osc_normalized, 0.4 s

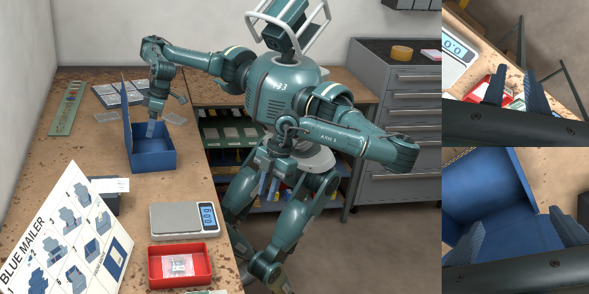R 427 -225 162, 19 -12 -98, 63 78 2, 88. L 403 289 171, 20 0 -98, 1 100 0, 24. Base. Camera 1238 954 913, -61 -62 -50, -74 67 6

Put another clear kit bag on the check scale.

[0.000, 0.000, 0.000, 0.000, 0.000, 0.000, -0.60, 0.000, 0.000, 0.000, 0.000, 0.000, 0.000, 0.55, -0.108, -0.358, -0.395]
